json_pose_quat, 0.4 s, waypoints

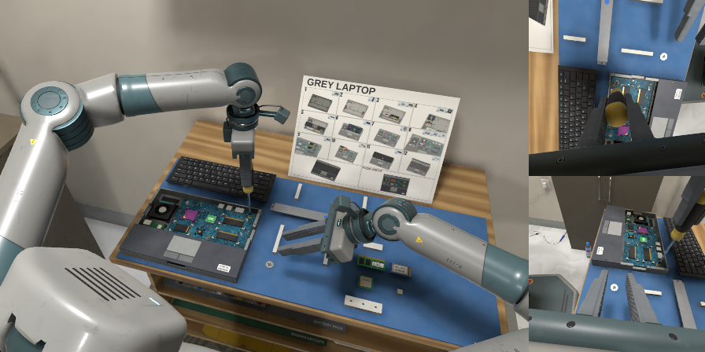R 467 -183 940, 15 78 -61, 98 -19 -1, 32. L 617 -77 997, 0 0 -100, -100 -7 0, 29. Base. Camera -56 -180 1696, 69 6 -72, 8 -100 0
{"right": {"position": [0.467, -0.183, 0.940], "rotation": [0.283, -0.694, -0.569, -0.338], "gripper": 0.032}, "left": {"position": [0.617, -0.077, 0.997], "rotation": [0.002, 0.733, -0.680, 0.002], "gripper": 0.029}, "base": [0.000, 0.000, 0.000]}

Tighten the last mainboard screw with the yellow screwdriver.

{"right": {"rotation": [0.282, -0.694, -0.570, -0.339]}, "left": {"position": [0.619, -0.079, 0.995], "rotation": [0.002, 0.289, -0.957, 0.000], "gripper": 0.020}}
